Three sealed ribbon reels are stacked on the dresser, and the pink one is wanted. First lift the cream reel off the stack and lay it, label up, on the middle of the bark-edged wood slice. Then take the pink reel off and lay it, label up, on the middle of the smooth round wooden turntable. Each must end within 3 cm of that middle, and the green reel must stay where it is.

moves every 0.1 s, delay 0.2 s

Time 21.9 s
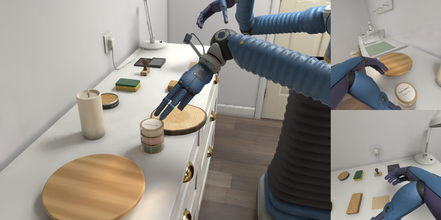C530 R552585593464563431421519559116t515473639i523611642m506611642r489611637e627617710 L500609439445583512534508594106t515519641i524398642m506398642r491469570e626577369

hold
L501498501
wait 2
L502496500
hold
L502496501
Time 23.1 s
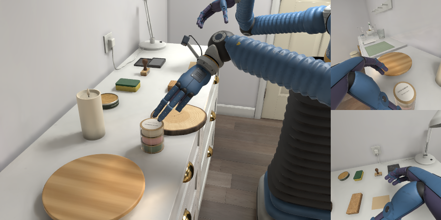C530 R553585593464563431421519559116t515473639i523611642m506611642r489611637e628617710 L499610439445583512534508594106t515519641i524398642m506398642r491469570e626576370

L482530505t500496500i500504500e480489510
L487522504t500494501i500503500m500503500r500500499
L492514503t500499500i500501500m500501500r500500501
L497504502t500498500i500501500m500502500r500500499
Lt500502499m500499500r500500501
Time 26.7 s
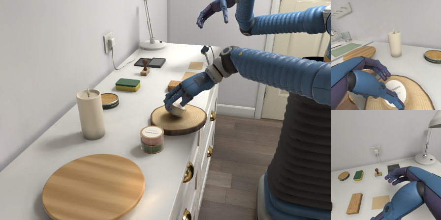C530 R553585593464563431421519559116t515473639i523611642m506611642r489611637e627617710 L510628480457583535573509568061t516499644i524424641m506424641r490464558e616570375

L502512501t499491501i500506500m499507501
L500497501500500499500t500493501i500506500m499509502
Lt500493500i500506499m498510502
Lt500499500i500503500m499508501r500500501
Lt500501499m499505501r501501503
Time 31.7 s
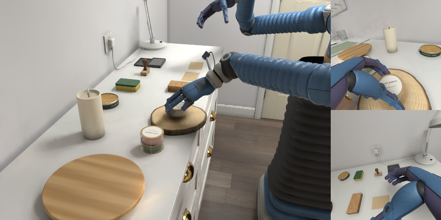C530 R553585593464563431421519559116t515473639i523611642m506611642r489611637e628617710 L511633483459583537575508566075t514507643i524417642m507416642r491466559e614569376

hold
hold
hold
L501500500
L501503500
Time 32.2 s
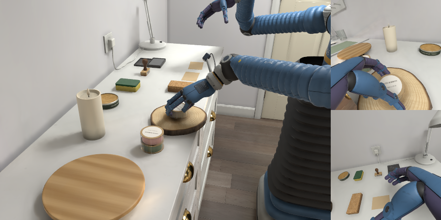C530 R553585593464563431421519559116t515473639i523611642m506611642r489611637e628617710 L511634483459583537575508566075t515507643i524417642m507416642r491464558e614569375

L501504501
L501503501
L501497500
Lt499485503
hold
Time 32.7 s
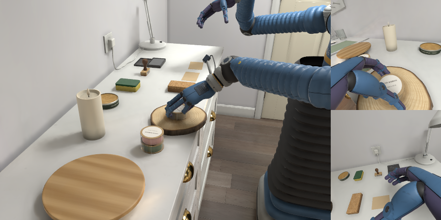C530 R553585593464563431421519559116t515473639i523611642m506611642r489611637e628617710 L511636482459583537575507566075t517506643i524416642m507416642r491464558e614569375

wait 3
L501499501t500491502i499505499m500505499
L501500501t500499501i500501500m500501500
Lt500501502i500499500m500499500
hold
Lt500497500i500499500m500499500
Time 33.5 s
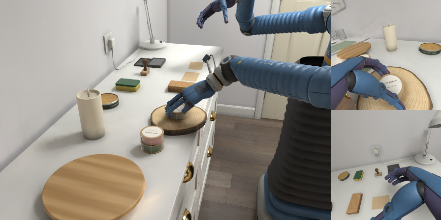C530 R553585593464563431421519559116t515473639i523611642m506611642r489611637e628617710 L511635482459583537575507566077t516507643i524416642m507415642r491464558e614569375

L501497501t500501498i500499500m500499500
L503493499t500501498i500496500m500496500
L505488497t500507499i500489500m500489500r500502505
L507479493500499500500t499516498i500485500m500485500r500504508
L509472488500497500500i500487500r500504508
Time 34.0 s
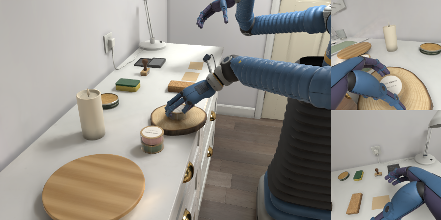C530 R553585593464563431421519559116t515473639i523611642m506611642r489611637e628617710 L511634482459583537575508566081t516508642i524412642m507412642r491464558e615570375

L507468478500492501500t499509499i499494500r500502506
L501470468500487501500t500501500r500501505
L493478460500485501500t500498501
L486487457500484502500t500497501
L482494456500484502500
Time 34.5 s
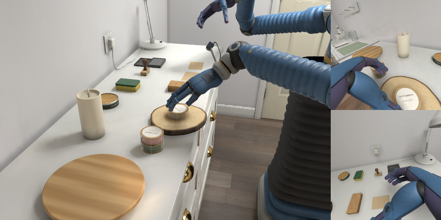C530 R553585593464563431421519559116t515473639i523611642m506611642r489611637e628617710 L513621470453583531565508575109t515522641i523398643m507398642r491469569e623575371

L481497457500484502500
L483497461500485501500
L486497466500487501500
L489498474499490501500
L492498481499493501500
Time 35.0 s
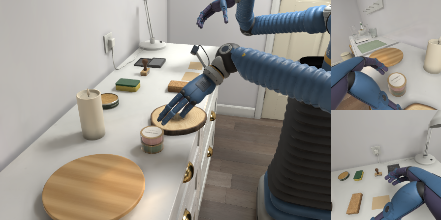C530 R553585593464563431421519559116t515473639i523611642m506611642r489611637e628617710 L503619447445581518542508590106t515519642i523398643m507398642r491469570e627579369

L496498491
hold
hold
hold
hold
hold
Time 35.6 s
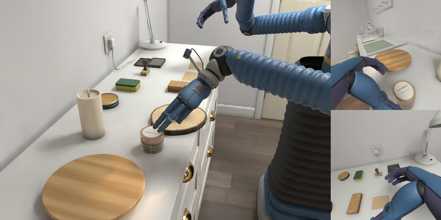C530 R553585593464563431421519559116t515473639i523611642m506611642r489611637e628617710 L500619439443581513534509594106t515519642i523398643m507398642r491469570e627578369

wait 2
L493509503t500498500i500502500m499503500
L484521505t500497500i500504500m499505500e481485508
L480527506e476485511
L481526505t500497499i500504500m500503500e476487512
L486519503t500499500i501500500e481489510
L492511502t500494501i500503500m500504500r500499498e487492507
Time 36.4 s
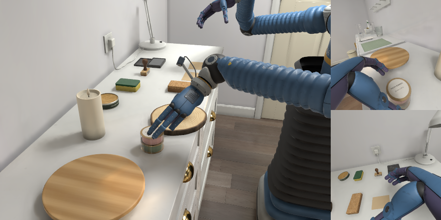C530 R553585593464563431421519559116t515473639i523611642m506611642r489611637e628617710 L494627441443581513534509594099t515516642i523401643m506402642r491469570e621574372

L497504501t500499500i500501500m500501500r500500501e492494505
Lt500496501m500502500r501500500
Lt500502499m500498500r500500501
hold
hold
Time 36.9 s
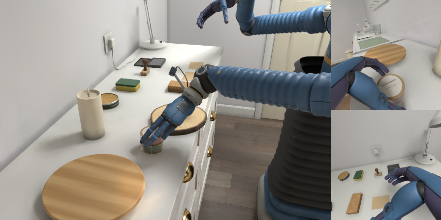C530 R553585593464563431421519559116t515473639i523611642m506611642r489611637e628617710 L489634442443581513534509593093t515512642i523404643m506405642r491469570e616571374

L502498501
L501498501t500498503i500502500m500504500
Lt500492501i500506500m500507500
L500499501t500488501i500509500m500510500
Lt500496498i500511500m500511500
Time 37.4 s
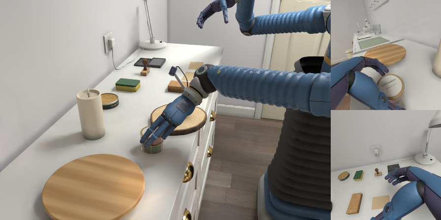C530 R553585593464563431421519559116t515473639i523611642m506611642r489611637e628617710 L489634442443581513534509594093t515513643i523405643m506406642r491468570e616571374

Lt500498499i500511500m500511500
Lt500498500i500511500m500511500
Lt500493499i500505500m500505500
Lt500496502i500501499m500502499
L501498500t500492505i499505499m500506498r500500498
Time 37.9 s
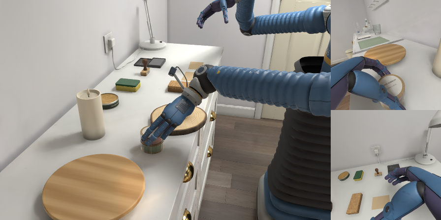C530 R553585593464563431421519559116t515473639i523611642m506611642r489611637e628617710 L489634442443581513534509594080t515513641i524418643m506417643r491468570e616570375

Lt499489505i499509498m500510497r500500496
Lt499488503i499509499m500510498
Lt498489502r500499496
Lr500499496
L502496501
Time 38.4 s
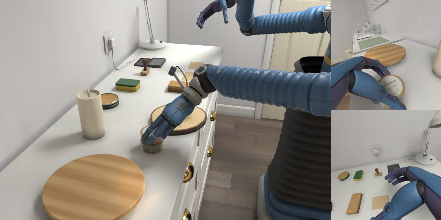C530 R553585593464563431421519559116t515473639i523611642m506611642r489611637e628617710 L489634442443581513534509594071t516506645i523420642m506420642r491468566e616570374

L502490501m500507499r500499497
L499483497500499500500t500490502i500506499r500499497
L494477491
L487477481500498500500r500499497
L480482470500497500500
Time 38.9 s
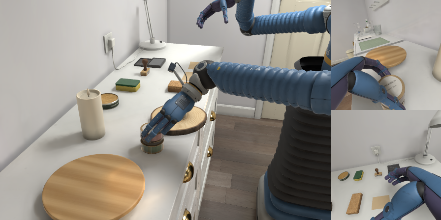C530 R553585593464563431421519559116t515473639i523611642m506611642r489611637e628617710 L488629441443581513533509594073t514508644i524421642m506420642r491466561e616570374

L476487463500496501500
L475492461499496501500t501490502r500498499
L474495461499496500500
L474496461500496500500e491496505
L474496461500495501500e491496505
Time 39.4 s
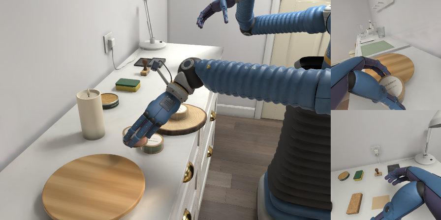C530 R553585593464563431421519559116t515473639i523611642m506611642r489611637e628617710 L476623423442581509528509596073t514508644i524421642m506420642r491465558e617569374

L474496461499495501500
L474496461499496501500
L475501461500496500500
L478506466500496500500
L484511476
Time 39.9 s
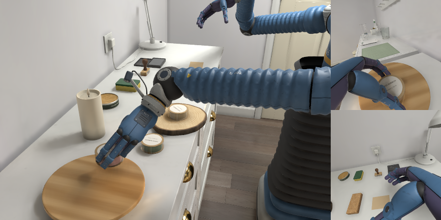C530 R553585593464563431421519559116t515473639i523611642m506611642r489611637e628617710 L462623401442581505521509597074t514509644i524421642m506420642r491464558e613566377

L492514486499499501500
L498512495
L501508499t502489503i499505500m500506499
hold
hold
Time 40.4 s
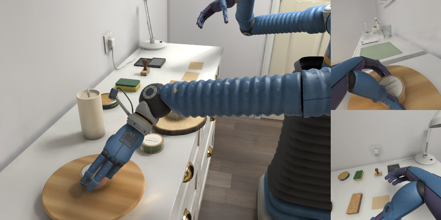C530 R553585593464563431421519559116t515473639i523611642m506611642r489611637e628617710 L455630392441581503518509598074t514509644i524421642m506420642r491464558e608565380

hold
Lt500491500i499507499m500507499
hold
L501500501
L501502501
L501503500
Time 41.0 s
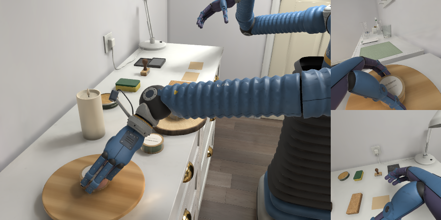C530 R553585593464563431421519559116t515473639i523611642m506611642r489611637e628617710 L455631392441581503518509598075t516509643i523420643m506419643r491464558e607565380

L502503500
L502497501t499488503i500507499
hold
hold
hold
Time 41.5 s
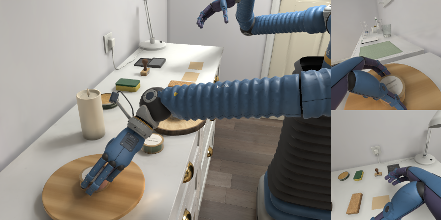C530 R553585593464563431421519559116t515473639i523611642m506611642r489611637e628617710 L455632392441581503518509598076t517510642i524420643m506419643r491464558e607565380

hold
hold
L501498500t499492502i499505499m500505499
L501499500t500498501i500501500m500502500
Lt500501502i500499500m500499500
Lt500502502
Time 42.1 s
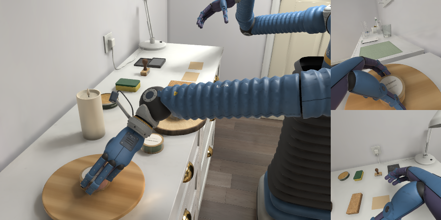C530 R553585593464563431421519559116t515473639i523611642m506611642r489611637e628617710 L455632392441581503518509598076t516510642i524420643m506419643r491464558e607565380

Lt500500501i500499500m500499500
L502497501t500498499i500499500m500499500
L504493501t499504498i500496500m500496500
L506489500t500503499i500491499m500491499r500502504
L510481500t499513497i500485499m500486499r500502506
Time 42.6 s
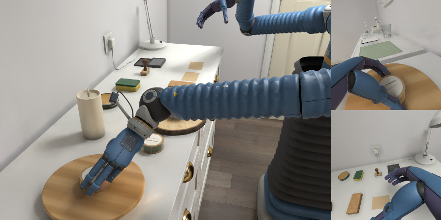C530 R553585593464563431421519559116t515473639i523611642m506611642r489611637e628617710 L455632392441581503518509598079t516512643i524418643m506417643r491464558e607565380

L514474500t499513497i500484499m500484499r500502506
L519467500t499509498r500502507
L522462499t500502500r500502506
L523460500t500498501m500499500r500502505
L523461500
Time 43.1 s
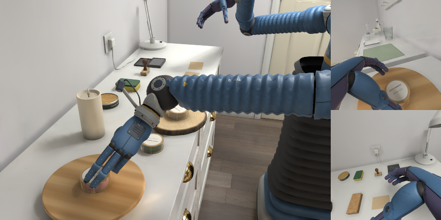C530 R553585593464563431421519559116t515473639i523611642m506611642r489611637e628617710 L461622391441581503518510598111t515525640i524399642m506399642r491467565e614567376

L521464499t500498501
L518468500t500497501
L514475501t500497501
L510482500
L506489500t500499500
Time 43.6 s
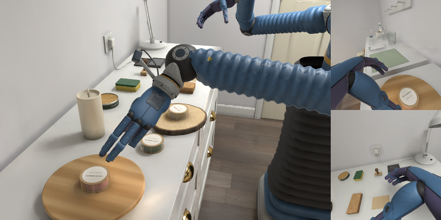C530 R553585593464563431421519559116t515473639i523611642m506611642r489611637e628617710 L472604391441581503518509598109t515522641i524398642m506398642r491469570e624573371

hold
hold
hold
hold
hold
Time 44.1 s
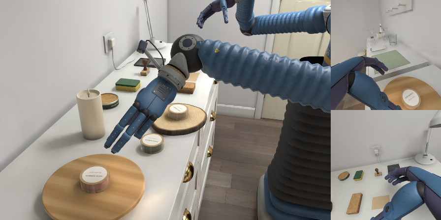C530 R553585593464563431421519559116t515473639i523611642m506611642r489611637e628617710 L474599391441581503518509598106t515519641i524398642m506398642r491469570e625574370

hold
hold
hold
hold
hold
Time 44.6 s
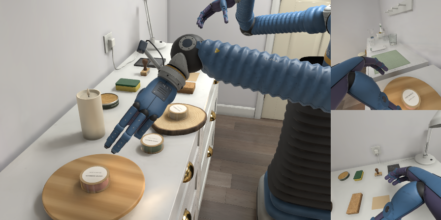C530 R553585593464563431421519559116t515473639i523611642m506611642r489611637e628617710 L474599391441581503518509598106t515519641i524398642m506398642r491469570e625574370

done
